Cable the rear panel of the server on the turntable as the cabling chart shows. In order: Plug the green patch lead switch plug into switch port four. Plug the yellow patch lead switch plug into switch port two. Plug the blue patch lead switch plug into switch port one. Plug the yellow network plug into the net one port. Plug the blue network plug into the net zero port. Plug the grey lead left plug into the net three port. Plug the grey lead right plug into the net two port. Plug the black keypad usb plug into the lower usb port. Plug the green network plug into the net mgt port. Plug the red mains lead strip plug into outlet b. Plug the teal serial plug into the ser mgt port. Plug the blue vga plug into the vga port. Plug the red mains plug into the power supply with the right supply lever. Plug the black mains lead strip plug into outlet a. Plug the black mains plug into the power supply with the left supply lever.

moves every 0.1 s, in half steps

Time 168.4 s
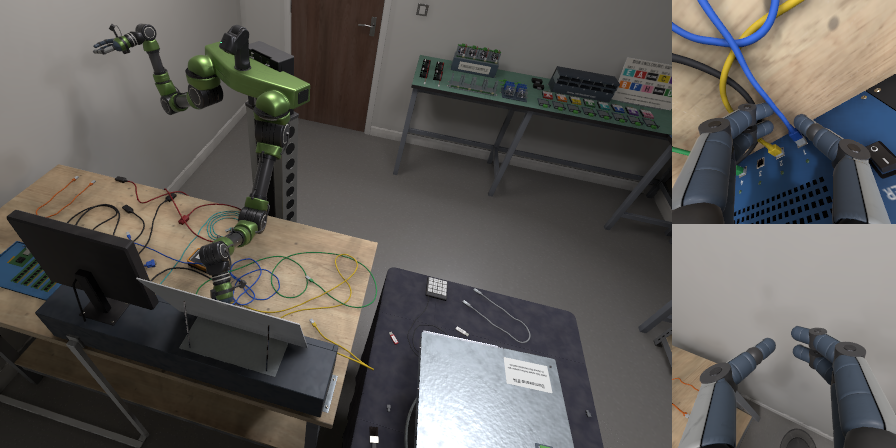C545 R237701718405526483483500598018t500482645i512517647m488517647e308767727 L428803433494597476558484420021t500520645i512481647m488481647e439787538

hold
Lt500488500
Lt500488498
Lt500486497
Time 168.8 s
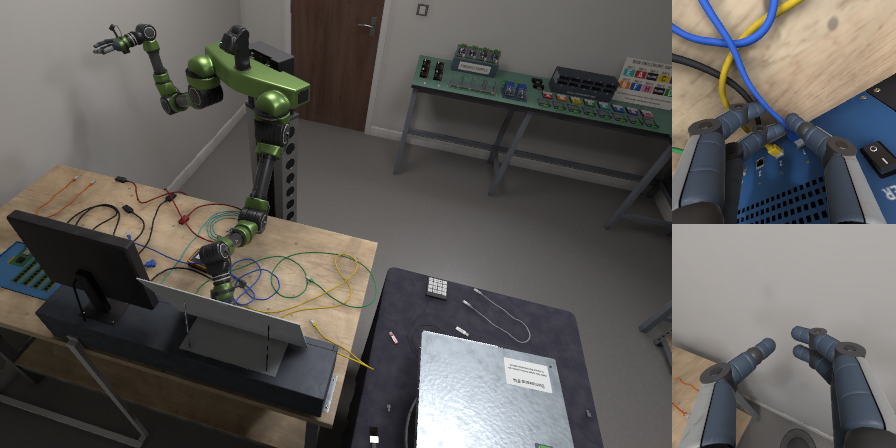C545 R237701718405526483483500598018t500482645i512517647m488517647e308767727 L428803433494597476558484420009t500509646i512472647m488494644e439787538

Lt500486495
Lt500488493
Lt500491492
Lt500498497
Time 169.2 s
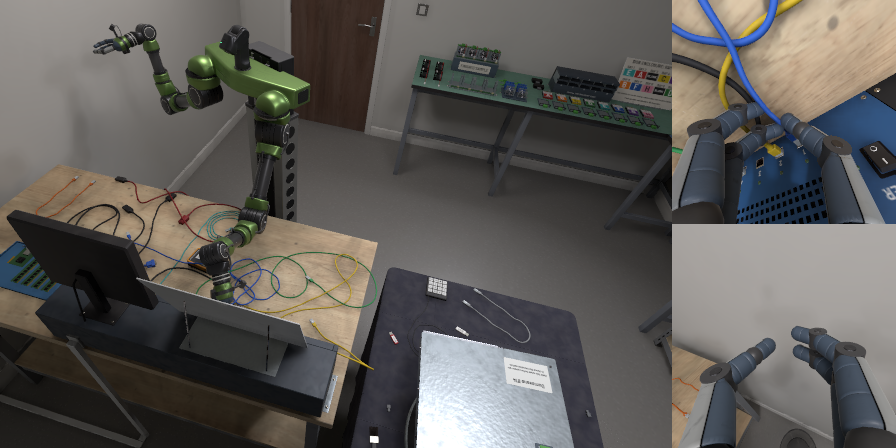C545 R237701718405526483483500598018t500482645i512517647m488517647e308767727 L428803433494597476558484420005t500505645i512472647m488493644e439787538

Lt500501497
Lt500502498
hold
Lt500499500
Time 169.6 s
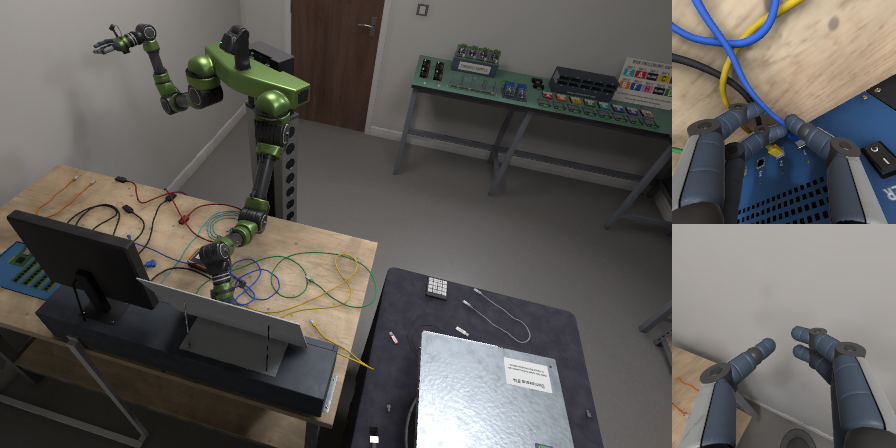C545 R237701718405526483483500598018t500482645i512517647m488517647e308767727 L428803433494597476558484420008t500510643i512472647m488497642e439787538

Lt500498501
hold
hold
hold
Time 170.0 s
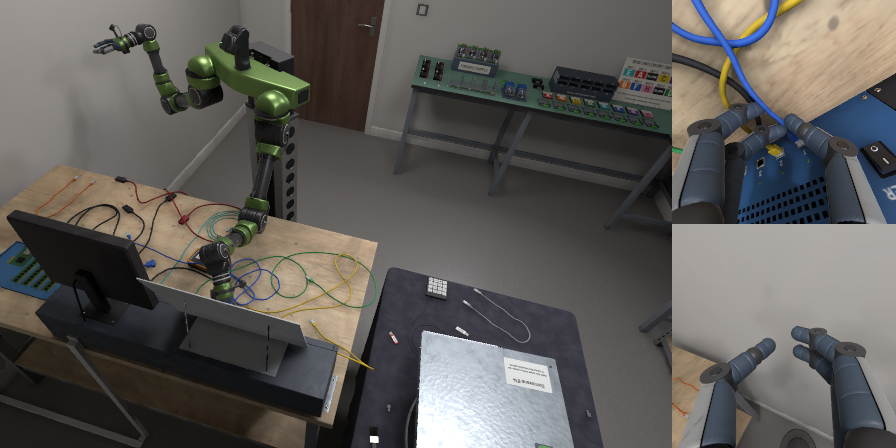C545 R237701718405526483483500598018t500482645i512517647m488517647e308767727 L428803433494597476558484420007t500509645i512472647m488497643e439787538

L502498502
L502496502
hold
L502496500
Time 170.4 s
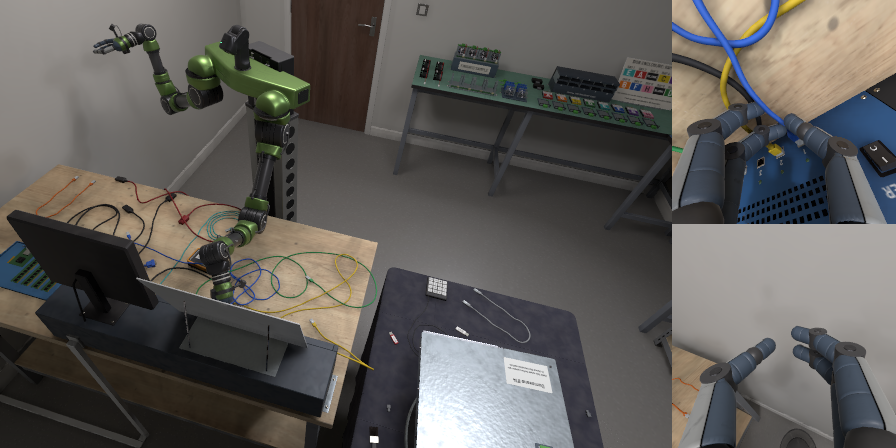C545 R237701718405526483483500598018t500482645i512517647m488517647e308767727 L428803433494597476558484420007t500508645i512472647m488496643e439787538

L502496498
L499498494
L499498492
L499500490
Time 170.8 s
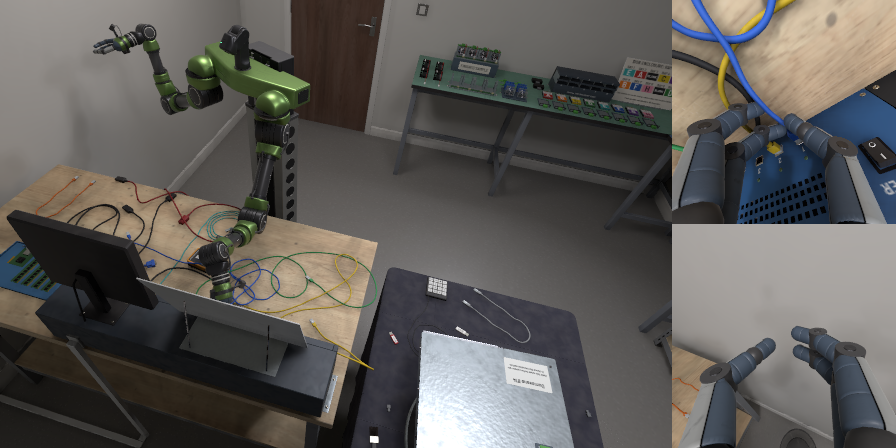C545 R237701718405526483483500598018t500482645i512517647m488517647e308767727 L428803432494597476558484420007t500508645i512472647m488496643e439786537

L499500490
L499500490t500498501
L501498490500500500500
L501498490t500497501
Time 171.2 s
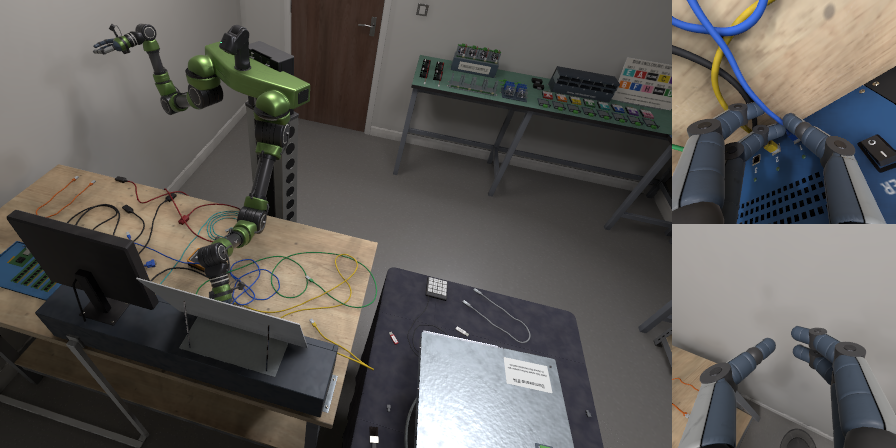C545 R237701718405526483483500598018t500482645i512517647m488517647e308767727 L428803431494597476558484420006t500507645i512472647m488495644e439785536

L499498492t500498500m500505497
L499500492m500509495
L497500492t500502499m500514492
Lt500503498m500518489
